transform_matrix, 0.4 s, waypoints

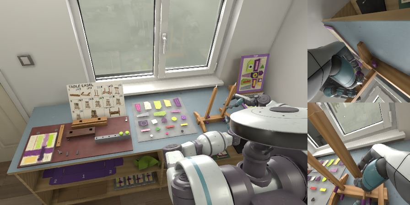R 774 -390 161, 0 82 -58, 100 1 1, 14, tips 20 41 153, 30 75 154, 5 76 154. L 707 -388 90, 100 -1 -1, 2 91 41, 1, tips 22 -42 153, 24 -73 155, 9 -56 78. Base. Camera -140 383 1112, 73 -16 -67, -19 -98 2
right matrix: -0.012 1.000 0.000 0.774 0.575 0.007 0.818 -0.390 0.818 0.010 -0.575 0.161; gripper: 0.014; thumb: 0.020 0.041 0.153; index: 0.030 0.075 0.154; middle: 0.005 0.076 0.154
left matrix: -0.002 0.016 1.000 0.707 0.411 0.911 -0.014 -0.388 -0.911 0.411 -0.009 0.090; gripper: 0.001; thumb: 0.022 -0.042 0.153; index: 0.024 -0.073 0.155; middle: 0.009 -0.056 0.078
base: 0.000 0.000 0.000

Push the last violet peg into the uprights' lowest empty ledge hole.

right matrix: -0.006 1.000 -0.006 0.773 0.577 0.008 0.817 -0.391 0.817 0.002 -0.577 0.154; gripper: 0.000; thumb: 0.020 0.067 0.143; index: 0.029 0.056 0.147; middle: 0.006 0.064 0.149
left matrix: 0.007 0.035 0.999 0.719 0.413 0.910 -0.035 -0.387 -0.911 0.413 -0.008 0.089; gripper: 0.000; thumb: 0.023 -0.053 0.150; index: 0.026 -0.062 0.151
